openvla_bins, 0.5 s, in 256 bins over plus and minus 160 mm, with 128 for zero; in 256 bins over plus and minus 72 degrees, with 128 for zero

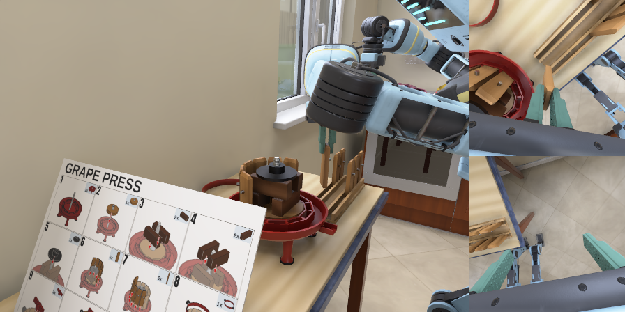R 493 -254 1245, 1 95 31, 57 -26 78, 110. L 241 -20 885, 1 95 32, 100 0 -3, 11. Base. Camera 1264, -1 -95 -31

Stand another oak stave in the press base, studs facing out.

128 128 128 128 128 128 255 80 141 82 127 88 115 0 128 128 128
